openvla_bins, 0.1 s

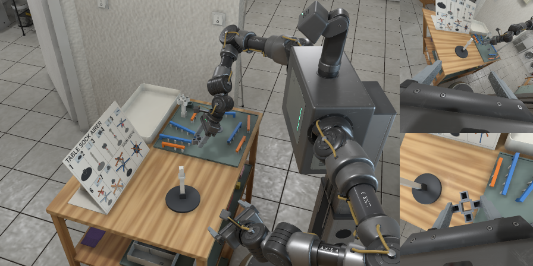R -5 30 1834, -48 73 48, -22 -63 75, 63. L 80 249 1216, -34 -11 93, 76 -62 20, 110. Base. Camera 1368, -1 -76 -65

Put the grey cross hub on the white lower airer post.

122 130 111 129 130 129 124 128 128 128 128 128 128 255 128 128 128
